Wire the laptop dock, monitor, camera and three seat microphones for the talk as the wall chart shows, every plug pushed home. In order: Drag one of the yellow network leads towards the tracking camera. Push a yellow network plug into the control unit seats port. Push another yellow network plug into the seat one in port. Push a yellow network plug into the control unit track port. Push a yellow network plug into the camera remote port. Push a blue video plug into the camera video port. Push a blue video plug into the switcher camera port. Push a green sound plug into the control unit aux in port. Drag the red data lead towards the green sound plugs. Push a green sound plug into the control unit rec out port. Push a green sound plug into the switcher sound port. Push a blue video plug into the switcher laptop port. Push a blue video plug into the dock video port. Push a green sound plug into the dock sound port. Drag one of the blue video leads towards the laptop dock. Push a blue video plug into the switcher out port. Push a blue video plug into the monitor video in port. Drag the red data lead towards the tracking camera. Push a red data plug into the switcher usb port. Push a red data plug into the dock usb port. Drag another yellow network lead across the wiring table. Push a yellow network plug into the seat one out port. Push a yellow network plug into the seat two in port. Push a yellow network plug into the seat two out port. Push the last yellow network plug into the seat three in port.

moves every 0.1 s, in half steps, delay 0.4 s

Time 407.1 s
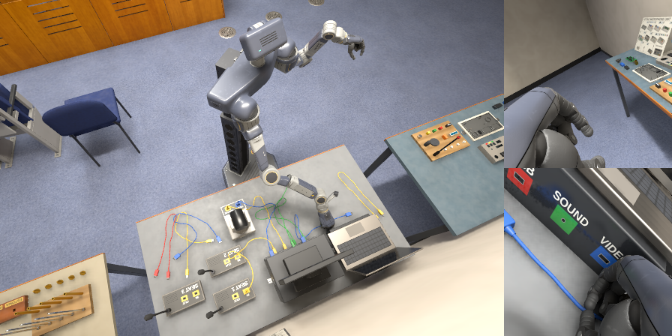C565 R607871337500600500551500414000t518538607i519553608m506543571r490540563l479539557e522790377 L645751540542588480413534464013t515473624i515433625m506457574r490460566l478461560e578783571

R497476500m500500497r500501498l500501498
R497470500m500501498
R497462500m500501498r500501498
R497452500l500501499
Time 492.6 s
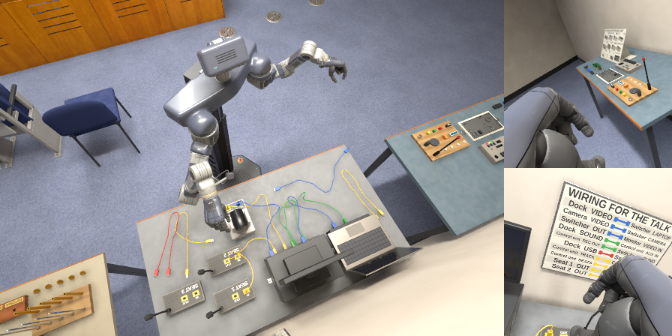C565 R473750304536589470507466406017t515525625i515569626m507543575r490540566l478539560e422786348 L611751493539588474409534478013t515473624i515433626m507457574r490460566l479461560e547779541

B490438477
B491441478
B491445479
B492450481
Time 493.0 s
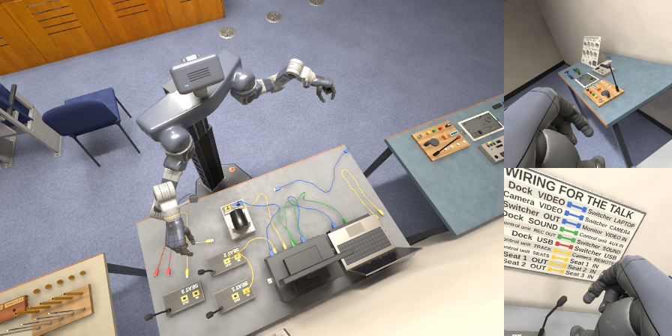C565 R439750282533589467499466406017t515525625i515569626m507543575r490540566l478539560e392786330 L592751460537588472407534485013t515473624i515433626m507457574r490460566l479461560e532779513

B493455483
B494460485
B495466487
B496473490
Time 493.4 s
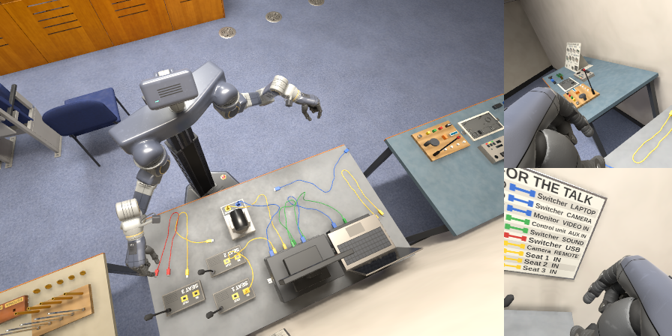C565 R407750266531588465493466406017t515525625i515569626m507543575r490540566l478539560e364786317 L572751433535588469406534492013t515473624i515433626m507457574r490460566l479461560e516779490

B497480493
B498488495
B499495498
hold
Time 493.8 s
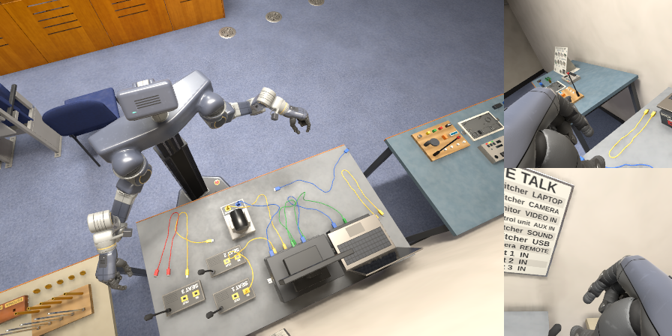C565 R385751256530588464489466407017t515525625i515569626m507543575r490540566l478539560e345786309 L558751415534588468406534496013t515473624i515433626m507457574r490460566l479461560e505779474

hold
hold
hold
hold
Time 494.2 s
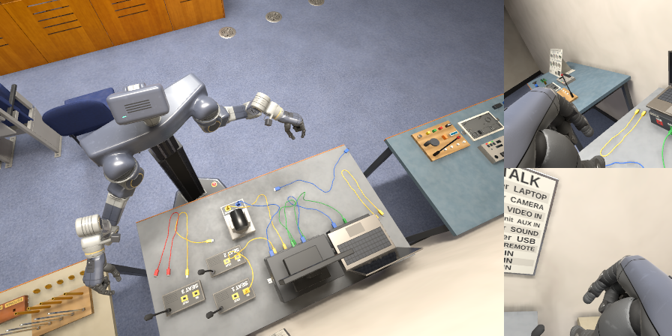C565 R378751253529589464487466407017t515525625i515569626m507543575r490540566l478539560e338786306 L553751409533588467406534498013t515473624i515433626m507457574r490460566l479461560e500779469

L496504499497508501500t500504500i500496500
L501514498496518505500
L504534495494526506500
L504558493491532510500
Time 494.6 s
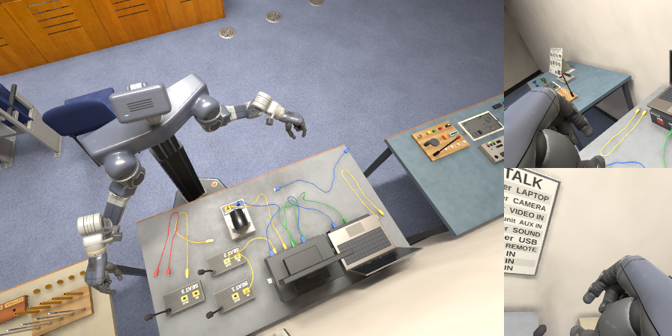C565 R379750253529589463487466407017t515525625i515569626m507543575r490540566l478539560e338786306 L554751410533588467406534497013t515473624i515433626m507457574r490460566l479461560e500779470

L506586489491540514500
L505606485491546516500e444566478
L505618483491548516500e449554476
L506620481493546517500e464540474
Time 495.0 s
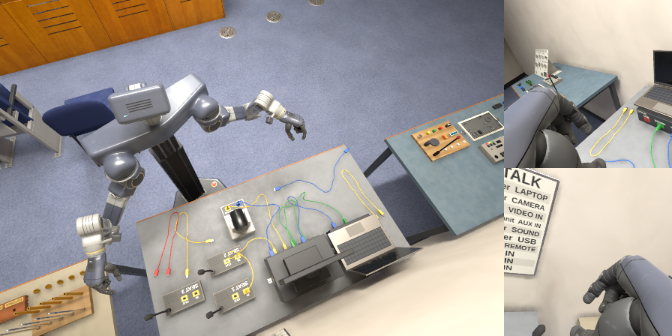C565 R379750253529588463487466407017t515525625i515569626m507543575r490540566l478539560e338786306 L553755408526588461405531508019t515477624i515429626m507456574r490460566l479461560e497784469

L504620480497546518500e482526478
L504620480497546518500e498514480
L502620482499544516500e508506482
L500622481502542515500e518498483
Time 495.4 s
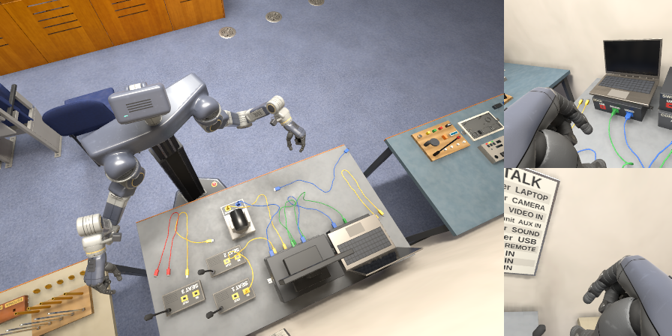C565 R379750253529589463487466407017t515525625i515569626m507543575r490540566l478539560e338786306 L554777404501587451410522537019t515477624i515429626m507456574r490460566l479461560e486797464

L498622480502540513500e527492481
L498620480502538513500e534488477
L495620482503536511500e542484473
L491620482505534510500
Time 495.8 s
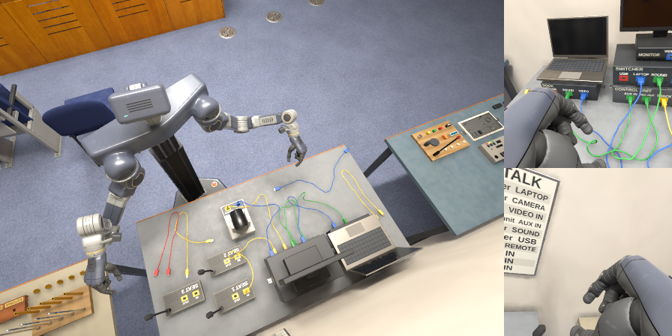C565 R379750253529589463487466407017t515525625i515569626m507543575r490540566l478539560e338786306 L554803400472584453425512565019t515477624i515429626m507456574r490460566l479461560e485801460

L486616485504530508500
L483606486503524503500
L484582491502514501500
L487556496
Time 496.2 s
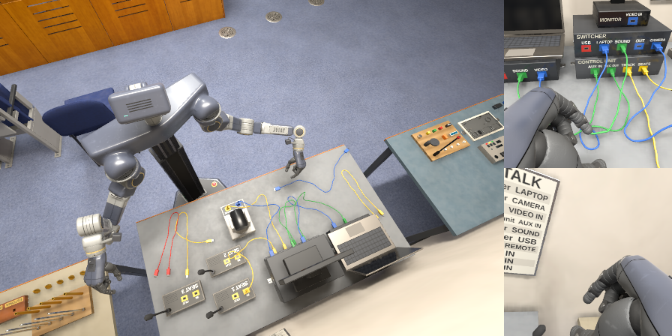C565 R379750253529588463487466407017t515525625i515569626m507543575r490540566l478539560e338786306 L553830395451580465446504584019t515477624i515429626m507456574r490460566l479461560e492799455

L490528499
L496508501501500498500
hold
hold
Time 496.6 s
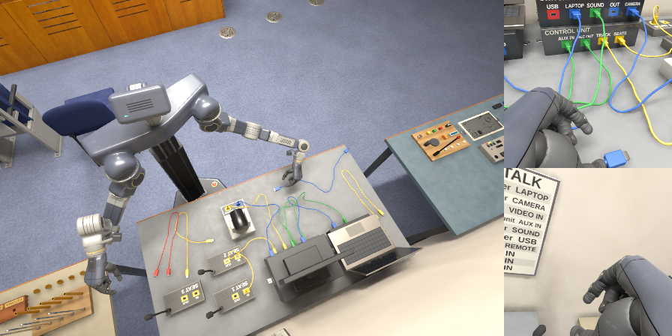C565 R379750253529589463487466407017t515525625i515569626m507543575r490540566l478539560e338786306 L549852392442578477462500593019t515477624i515429626m507456574r490460566l479461560e499796446

hold
hold
L487518496
L473538492
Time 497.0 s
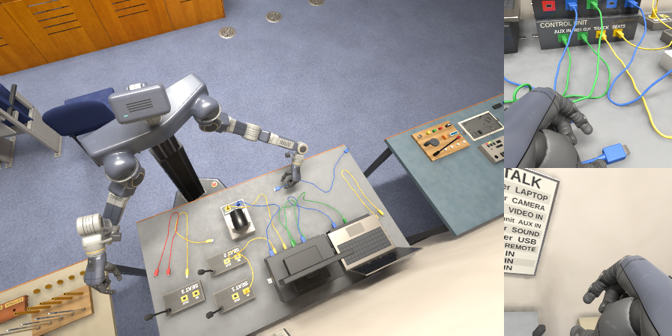C565 R379750253529588463487466407017t515525625i515569626m507543575r490540566l478539560e338786306 L548856392443579477463500593019t515477624i515429626m507456574r490460566l479461560e499797445

L469540490
L475532492
L481526494
L484520497
L492510500
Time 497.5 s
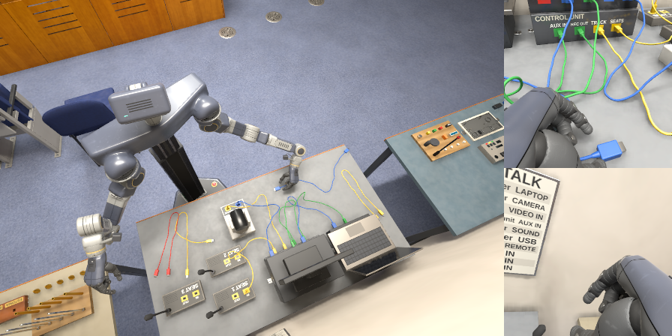C565 R379750253529589463487466407017t515525625i515569626m507543575r490540566l478539560e338786306 L545861391443579477463500593019t515477624i515429626m507456574r490460566l479461560e497799444

hold
hold
Lt499495500i499505500
L497500501i499506500
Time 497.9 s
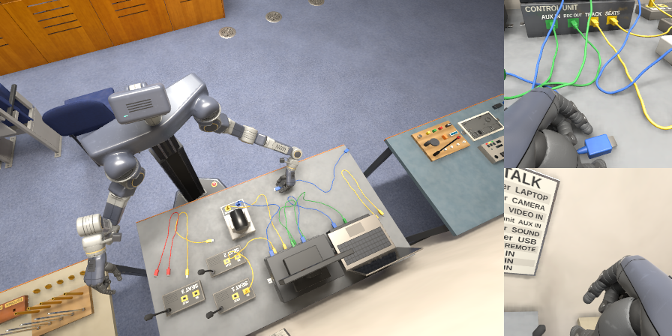C565 R379750253529589463487466407017t515525625i515569626m507543575r490540566l478539560e338786306 L541866389443579477463500593019t515477624i515429626m507456574r490460566l479461560e494801443

Lt500495500i500506500
Lt500495500i501507500
Lt500496500i501507500
Lt499496500i500507500
Li500505498
